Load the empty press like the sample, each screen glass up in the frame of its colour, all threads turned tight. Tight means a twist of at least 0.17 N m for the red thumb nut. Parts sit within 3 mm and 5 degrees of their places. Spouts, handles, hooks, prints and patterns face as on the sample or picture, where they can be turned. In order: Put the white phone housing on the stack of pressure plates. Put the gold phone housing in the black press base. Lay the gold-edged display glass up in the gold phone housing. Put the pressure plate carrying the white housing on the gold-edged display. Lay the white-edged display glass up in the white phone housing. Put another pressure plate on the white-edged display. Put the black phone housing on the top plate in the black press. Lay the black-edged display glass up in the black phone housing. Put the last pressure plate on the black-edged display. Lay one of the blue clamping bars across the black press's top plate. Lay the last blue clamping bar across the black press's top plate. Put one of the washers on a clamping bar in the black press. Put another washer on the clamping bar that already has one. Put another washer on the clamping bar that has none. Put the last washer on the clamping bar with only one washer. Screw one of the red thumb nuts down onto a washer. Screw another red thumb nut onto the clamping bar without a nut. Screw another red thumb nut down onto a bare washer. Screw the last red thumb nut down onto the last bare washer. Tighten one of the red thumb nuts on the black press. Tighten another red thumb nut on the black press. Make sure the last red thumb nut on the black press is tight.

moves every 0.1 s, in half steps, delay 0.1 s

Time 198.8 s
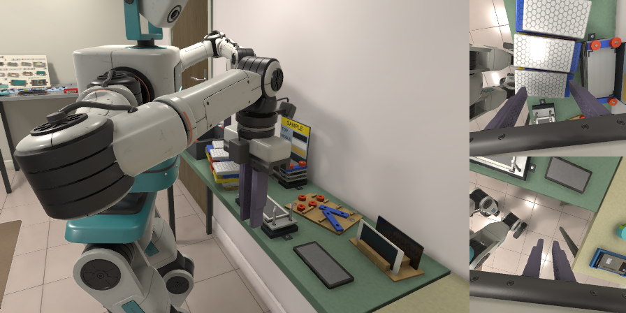C523 R509583376500600500558500418020e462530319 L505586505500600499590500545090e480511573

L464492622
L464492622
L465494617
L471496597
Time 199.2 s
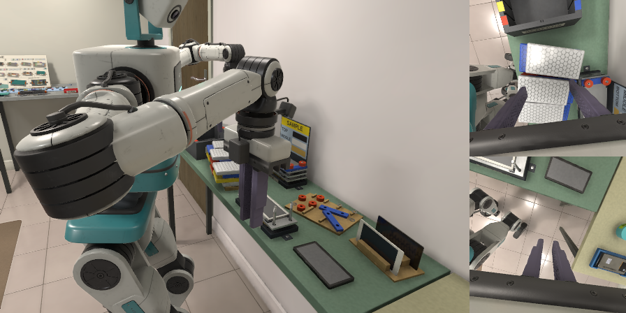C523 R509583376500600500558500418020e462530319 L497584531500600499590500545090e453521588

L479496569
L491498538
hold
L501500502
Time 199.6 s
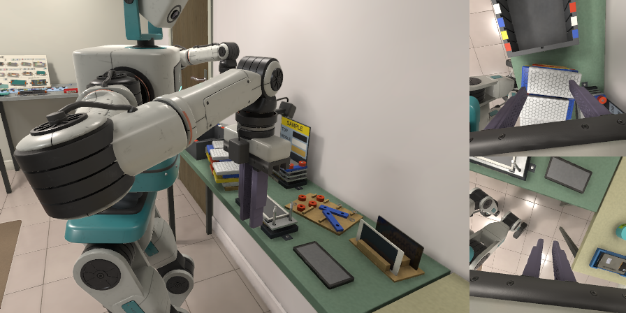C523 R509583376500600500558500418020e462530319 L494583543500600499590500545090e437527592

hold
B500500501
B500500511
B500500528
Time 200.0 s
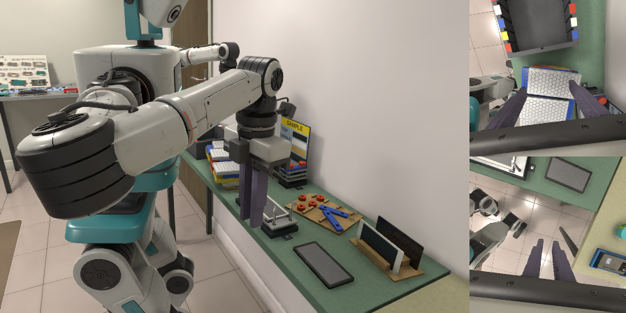C523 R509583377500600500558500419020e463530319 L493583543500600500589500545090e437527592

R501500502 L499500503 B500500541
B500500542
B500500530
hold
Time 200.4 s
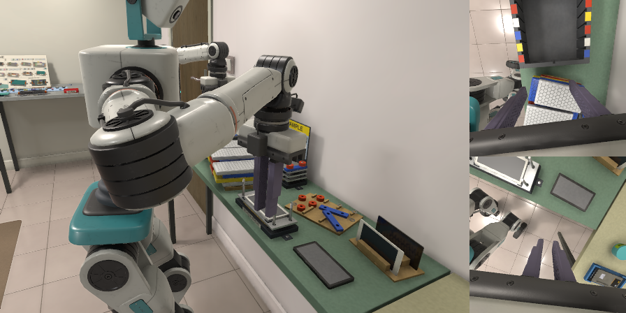C523 R517583387500600500567500426020e476530323 L482583551500600500584500555090e423527592

R499500498 L501500497
R499500498
hold
hold
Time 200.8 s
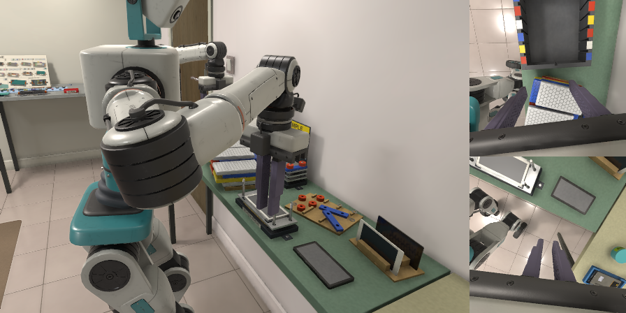C523 R518583387500600500567500426020e479530324 L482583551500600500583500555090e420527592

R523502501500490500500
R549506504500476500500
R581510506500462500500
R605512509500452500500
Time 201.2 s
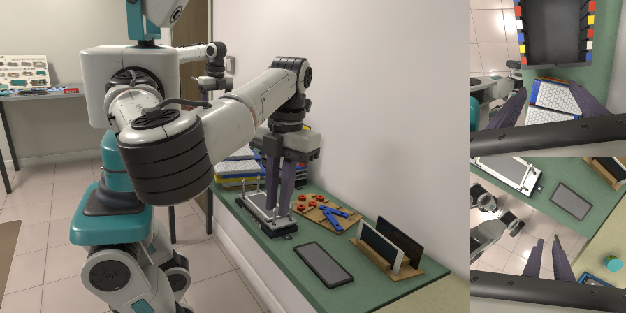C523 R525584388500600500576500435020e482530325 L482583551500600500583500555090e420527592

R618512510500446500500
R620512509499444498500
R618512510499444498500e569500548
R618512510499446498497e567498555
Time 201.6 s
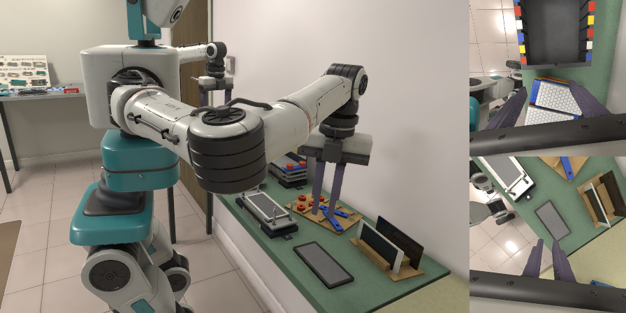C523 R550586390499600500595501470020e498531334 L482583551500600500583500555090e420527592

R620512509501446496500e564500560
R620514509501444496500e565502568
R616514508499446498500e563500577
R607518507499452498500e558500580
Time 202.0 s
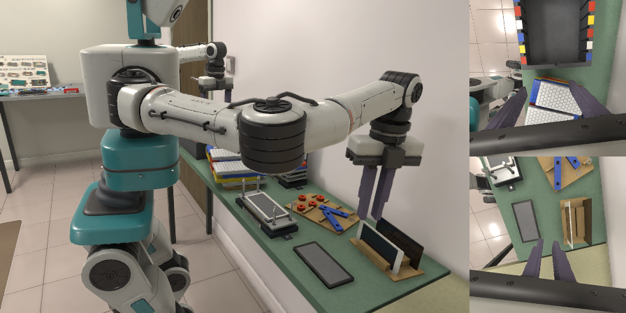C523 R575589392499600501599501510017e512531348 L482583551500600500583500555090e420527592

R575528506499466496500e537506560
R542536502499480496500e516510531
R518524499
R506508500
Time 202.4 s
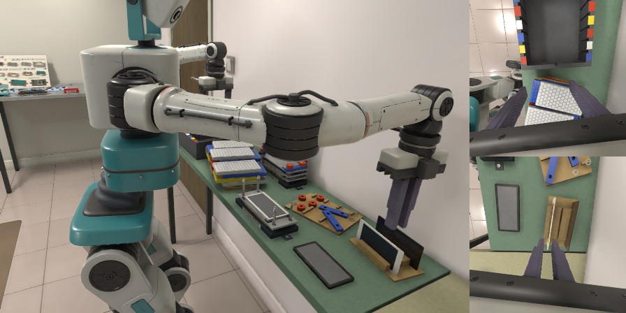C523 R589595393499600500595501532017e521532362 L482583551500600500583500555090e420527592

hold
R500500500499500498500
hold
hold
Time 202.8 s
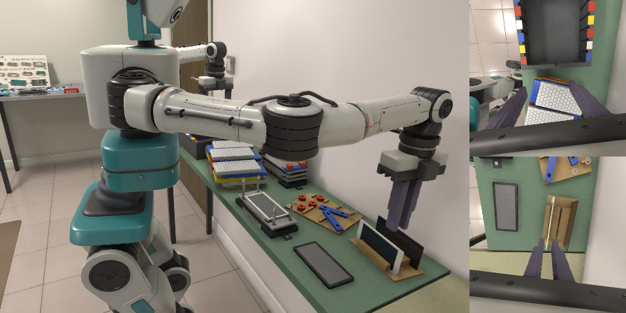C523 R589596394500600500595500532017e521532362 L482583551500600500583500555090e420527592

R500508500
R498520501
R497536499
R499546498
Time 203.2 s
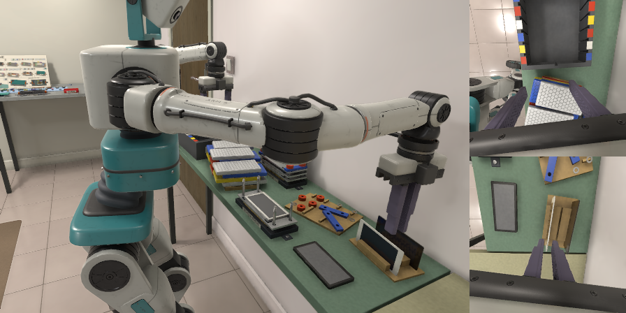C523 R589599394500600500595500532017e521533362 L482583551500600500583500555090e420527592

R500550500
R501548502
R500538500
R500526500
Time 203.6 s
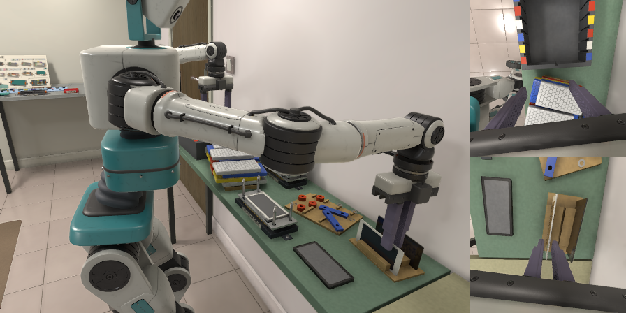C523 R589609394500600500595500532017e521538362 L482583551500600500583500555090e420527592

R500514500
R500506500
hold
R500500500500500500483
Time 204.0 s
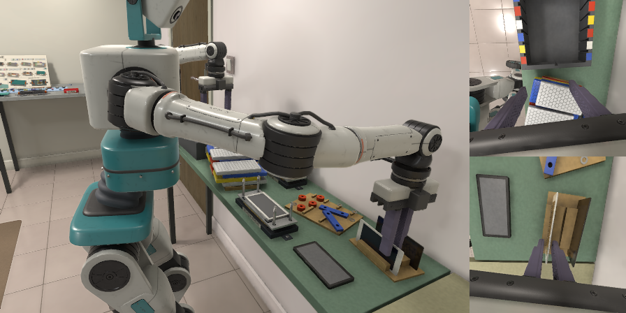C523 R589612394500600500595500532017e521539362 L482583551500600500583500555090e420527592

hold
hold
hold
hold
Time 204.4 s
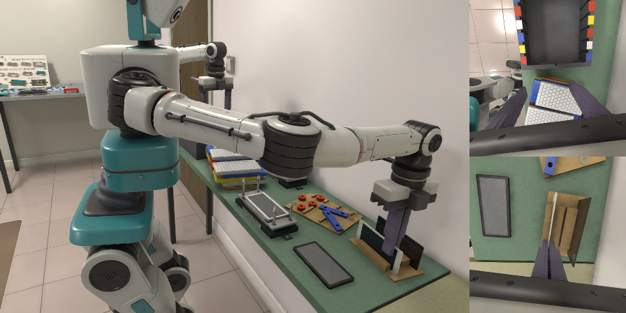C523 R589612393500600500595500532002e521539362 L482583551500600500583500555090e420527592

hold
R500480500 L511498476497508497500
R500456500 L525494444493518492497
R500430500 L538490413490530486500
R500414500 L548488391486538483500
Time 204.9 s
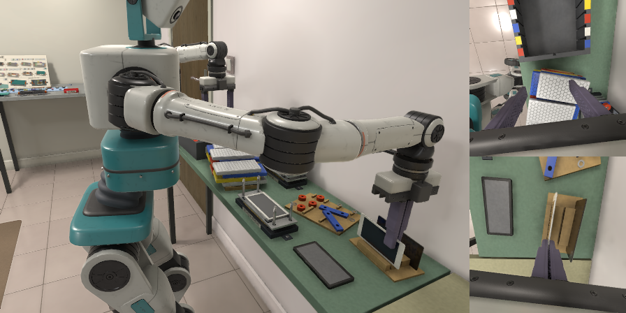C523 R589606393500600500595500532002e521537362 L486582543504600497588498547090e424526592

R496406501501502502500 L553488379486542481500e581466490
R485410507504508505500 L554488377485542479500e583464483
R455432522513528515500 L554486377487540477500
R422458539521548527500 L554486377488540474496
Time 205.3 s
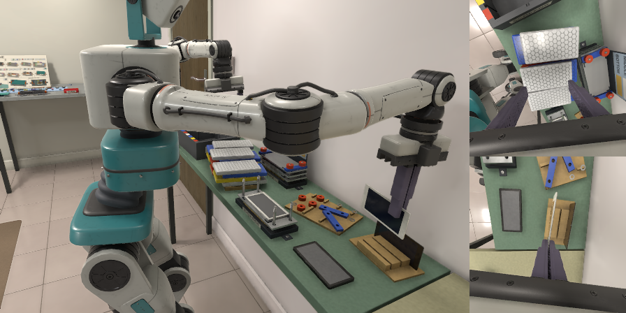C523 R587586395498600502596501527002e521529361 L497580517514598485597488519087e442518589

R400476548524560537500 L554486377488540474500
R389482553524564543500 L554484377490540474500e586480455
R385482556521566548500 L554484377491538471500e584478447
R384482557516564554500 L554484377493538471500
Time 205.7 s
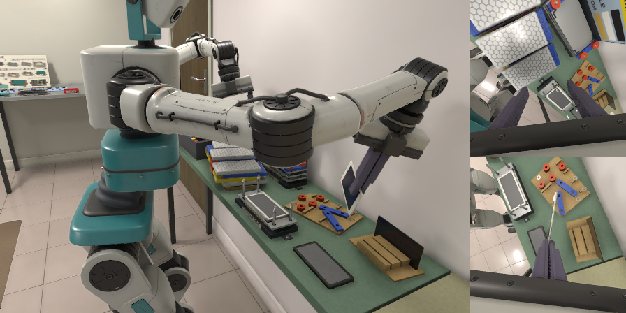C523 R565580405477594524595527485002e516531354 L509576491526593473595471491083e462514581

R384480557514562559500 L557484378492538469500
R389480555513558561500 L557484378494536468497
R411482544508546552500 L555484379496536466500e567492425
R435486533505532538500 L555482379498534465500
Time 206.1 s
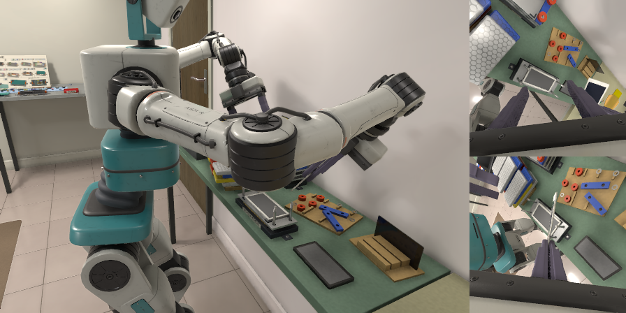C523 R541576416457578546562563453002e509535345 L520573464536585461581451467083e480512566

R464494519503518522500 L555482380498532465500
R489498505 L554482383498532465500
L544486405499526469500
L531490432499518477500
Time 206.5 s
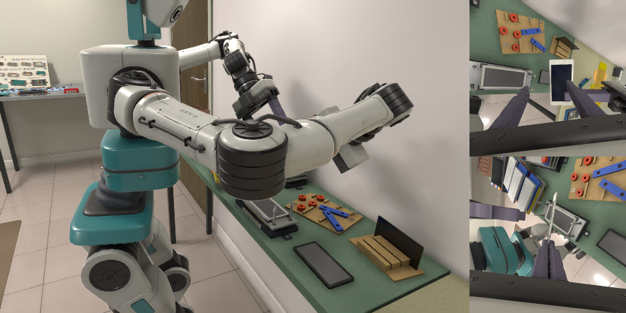C523 R534575419452571552547571448002e505537341 L531570439545575451556434451080e493511548

L519492465498510488500
hold
L503500501499500498500
hold
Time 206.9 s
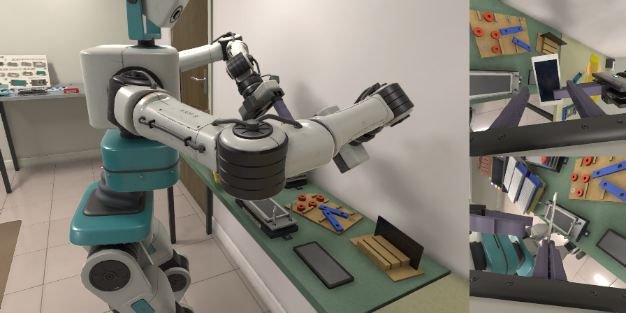C523 R534575419452571552548571448002e506537341 L534569432547571447548429448080e496512542

hold
L512512490
L521526479
L522530476
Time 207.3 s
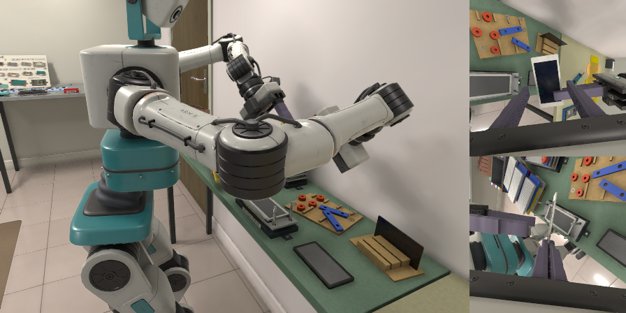C523 R534575419452571552548571448002e506537341 L536571431548571448547429448080e496513541

L519524480499498498500
L514518485
L509516489
L506510494e501496491
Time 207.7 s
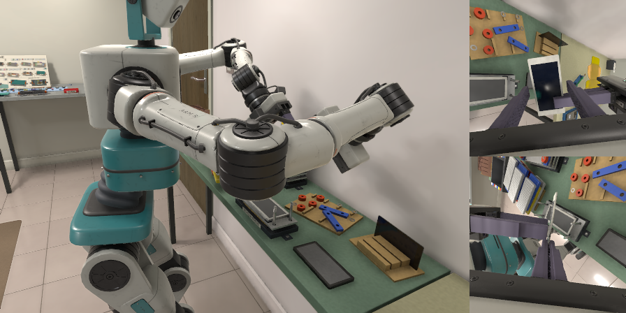C523 R534575419452571552548571448002e506537341 L540576427548570448547429448080e499517536

L503504497e500494494
hold
hold
L500500500500500500481
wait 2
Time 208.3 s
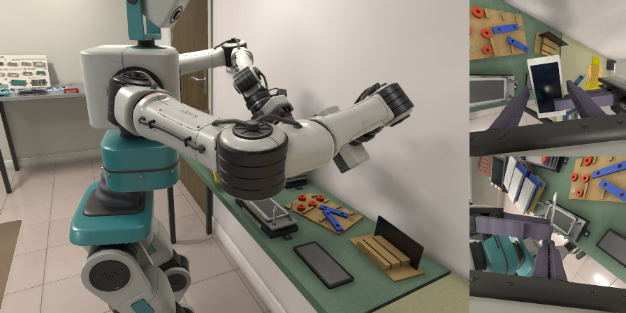C523 R534575419452571552548571448002e506537341 L540577426549570448547429448080e499517535

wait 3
L500500500500500500497
hold
hold
R500500500500500500518
hold
hold
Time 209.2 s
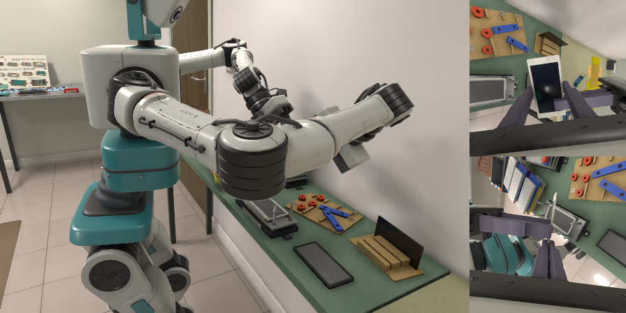C523 R534575419452571552548571448002e506537341 L540577426549570448547429448064e499517535

hold
hold
hold
R503496497
R509486489
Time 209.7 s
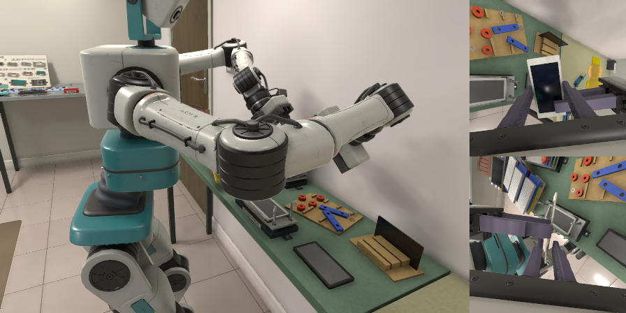C523 R535575419452571552548571448020e506537341 L540577426549570448547429448064e499517535

R517474480
R527460471e506480505
R519464461494500495500 L497502503500496506500
R498486453485500486500 L493506511500486515500
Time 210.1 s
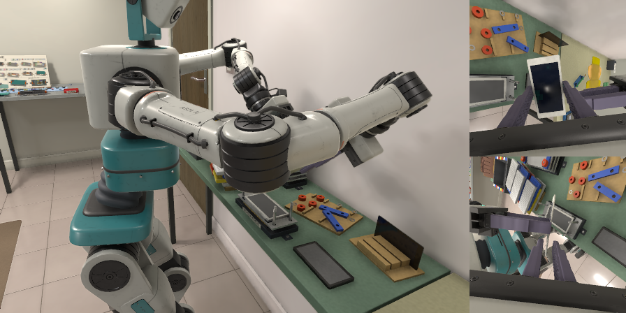C523 R539568414453571552548570447020e506534342 L540577426548571448548429448064e499517535

R470514444471500473500 L486512517500474527500
R446538435460500464500 L480518523499464538500
R433552431452500458500 L476522530501456544500
R430554429451500456500 L476524530503450545500
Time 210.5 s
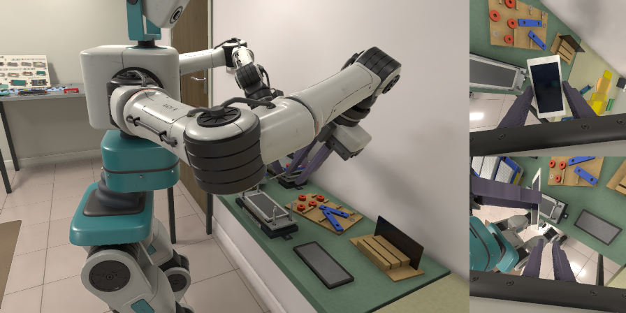C523 R531573401471590533560544433020e497531334 L537580430541581458573443462064e500517533

R436546436454498460500 L476524530505448542500
R446538446463498468500 L476522530506448540500
R464524465475500480500 L476520532507446537500e503492476
R483512484489500493500 L476520532511444534500
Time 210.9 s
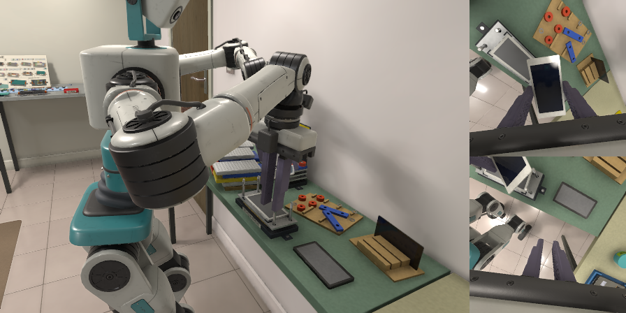C523 R519582388499600503567503426020e481530325 L532585437527593474596471495064e501517529

L476522532513444529500
L476522530515444527500
L479530525513452523500
L484548517510466518500
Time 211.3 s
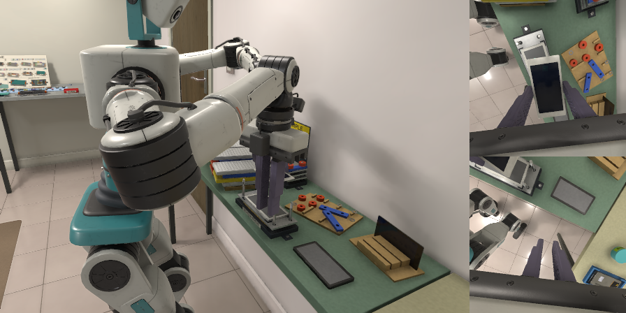C523 R518583387500600500567500426020e479530324 L526590444512599491594491534064e501516523

L491566511507480510500
L497578505e505534490
L500574500e504532492
L500558500e503524495
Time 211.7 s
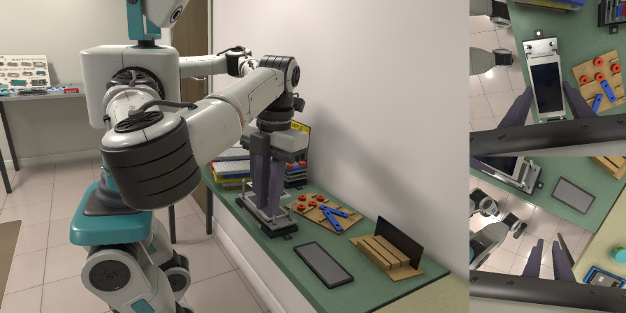C523 R518583387500600500567500426020e479530324 L525605446507600497589495545064e503523520

L500536500e501516497
L500514500
L500502500
hold
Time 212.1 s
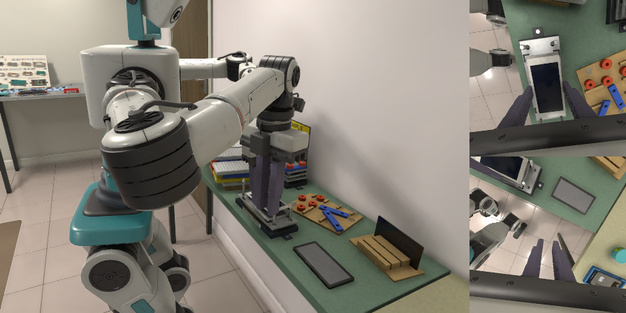C523 R518583387500600501567500426020e479530324 L524611446507600497589495545064e503526519

hold
L500508500497500499500
L500516500496500499500
L497512499
L496504499
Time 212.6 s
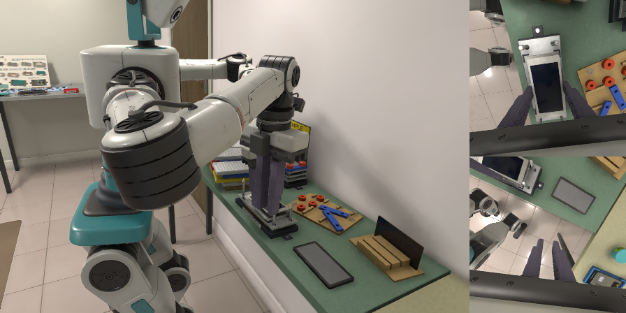C523 R518583387500600501567500426020e479530324 L525613446507600495589496545064e503528520

L494504502499502504500
L497506505498502507500
L501504504500500506500
L501504502501500504503
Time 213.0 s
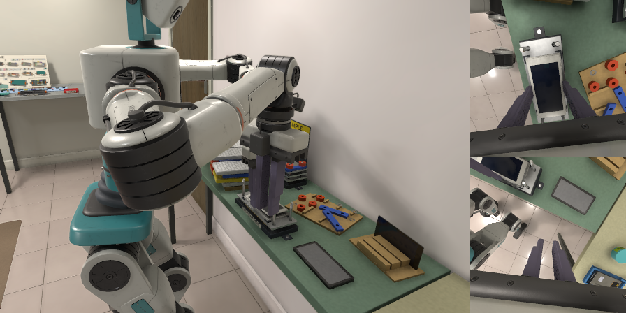C523 R518583387500600501567500426020e479530324 L524614446503600495590499544064e503529521

hold
L500502500500500500500
hold
hold
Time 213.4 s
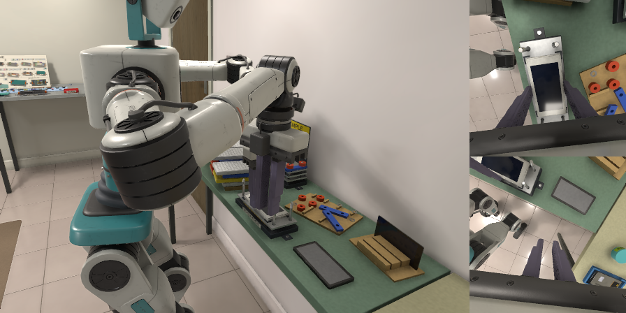C523 R518583387500600501567500426020e479530324 L524614446502600496590500544067e503529520

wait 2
L500478500
L500454500
L502428499
L499412503500498500500
